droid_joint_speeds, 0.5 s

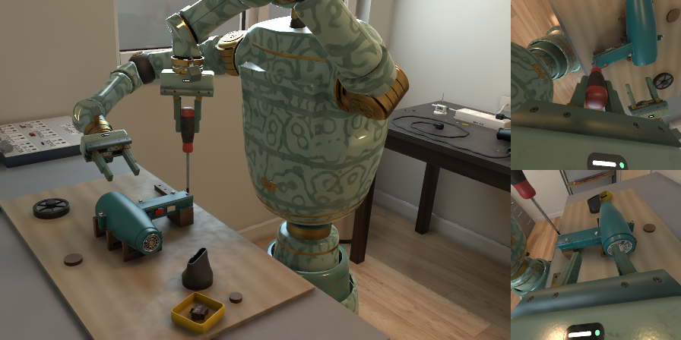R joints 76 61 -85 99 -51 57 -103, 472 -155 119, -1 91 -42, 100 2 1, 56. L joints 146 1 -115 106 153 -73 159, 363 -38 246, 1 0 -100, 82 -57 1, 29. Torso joints 277. Base. Camera 913 912 586, -57 -73 -37, -80 60 4

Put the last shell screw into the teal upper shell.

[0.00, 0.00, 0.00, 0.00, 0.00, 0.00, 0.00, 0.49, -0.47, 0.16, 0.45, 0.01, -0.28, -0.55, -1.60, 0.99, 0.000, 0.000, 0.000, 0.000]
